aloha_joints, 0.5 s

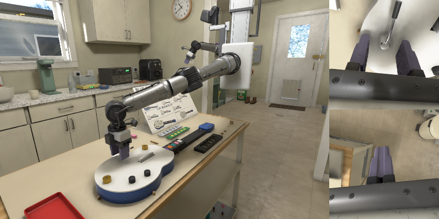R joints 135 72 -116 121 88 -76 -138, 479 -361 398, 52 2 -85, 10 -99 4, 0. L joints 65 75 -89 33 106 -73 30, 354 831 84, 0 0 -100, -97 26 0, 46. Torso joints 398. Base. Camera -84 1328 436, 41 -87 -27, -91 -42 -3
[1.140, 1.315, -1.546, 0.570, 1.856, -1.272, 0.521, 0.49, 2.358, 1.251, -2.020, 2.111, 1.532, -1.331, -2.403, 0.00, 0.398, 0.000, 0.000, 0.000]

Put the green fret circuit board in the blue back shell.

[1.248, 1.506, -1.506, 1.052, 1.689, -1.343, 0.781, 0.49, 2.358, 1.251, -2.020, 2.111, 1.532, -1.331, -2.403, 0.00, 0.398, 0.000, 0.000, 0.000]
